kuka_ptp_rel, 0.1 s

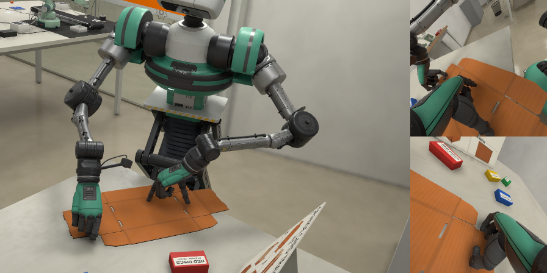R joints 51 17 -48 67 36 -58 5, 620 -76 -2, -4 -6 -100, 88 47 -7, 22, tips 16 21 106, 17 73 107, 6 44 74, -10 40 66, -22 39 59. L joints 44 48 -61 110 68 -56 -26, 405 74 15, -2 4 -100, -25 97 5, 72, tips 15 12 123, 15 -107 123, 6 -44 74, -10 -40 66, -21 -39 59. Torso joints 242. Base. Camera 1561 338 772, -90 -14 -41, -21 97 14

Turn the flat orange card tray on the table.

R: PTP_REL {A1 -1.02, A2 1.33, A3 0.55, A4 1.88, A5 -0.11, A6 -0.25, A7 1.03}
L: GRIP(70.0)
